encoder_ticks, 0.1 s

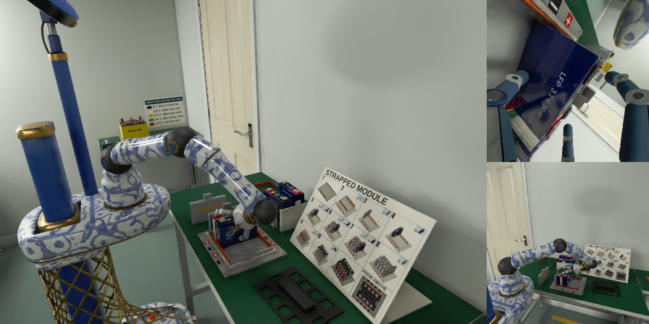R joints 56 67 3 65 28 100 -152, 404 -259 100, -1 87 -50, 0 50 87, 127, tips 0 -73 146, 61 35 147, -61 36 147. Torso joints 580. Base. Camera 33 -1170 665, 39 86 -34, 90 -43 -6
2683,2815,2087,2785,2370,3185,315,127,0,-73,146,61,35,147,-61,36,147,580,0,0,2048

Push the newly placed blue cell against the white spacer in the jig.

2677,2796,2091,2831,2373,3160,309,126,0,-70,146,62,36,147,-62,36,147,580,0,0,2048
